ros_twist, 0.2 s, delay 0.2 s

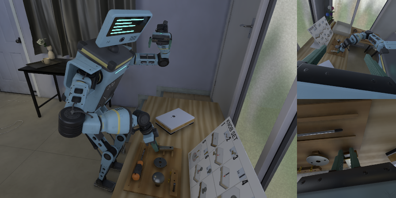R 507 -320 30, 39 11 -91, -27 96 1, 18. L 411 40 491, 14 -92 -38, -99 -16 3, 110. Base. Camera 650 -1007 692, -24 85 -47, 96 29 3

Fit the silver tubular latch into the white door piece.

right_twist: {linear: {x: -0.001, y: 0.000, z: 0.053}, angular: {x: 0.00, y: 0.00, z: 0.00}}
right_gripper: {position: 0.000}
left_twist: {linear: {x: 0.000, y: 0.000, z: 0.000}, angular: {x: 0.00, y: 0.00, z: 0.00}}
left_gripper: {position: 0.110}
cmd_vel: {linear: {x: 0.000, y: 0.000}, angular: {z: 0.00}}
